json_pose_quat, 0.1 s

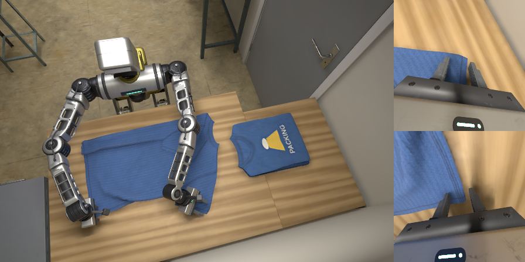R 592 -275 22, -3 0 -100, 100 0 -3, 44. L 680 197 24, 36 56 -75, 82 -57 -2, 46. Base. Camera 770 114 1223, -36 11 -93, 24 97 3
{"right": {"position": [0.592, -0.275, 0.022], "rotation": [0.008, -0.707, -0.707, 0.011], "gripper": 0.044}, "left": {"position": [0.680, 0.197, 0.024], "rotation": [0.176, -0.829, -0.431, -0.310], "gripper": 0.046}, "base": [0.000, 0.000, 0.000]}

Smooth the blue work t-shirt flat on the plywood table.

{"right": {"position": [0.592, -0.275, 0.018]}, "left": {"position": [0.680, 0.197, 0.021]}}
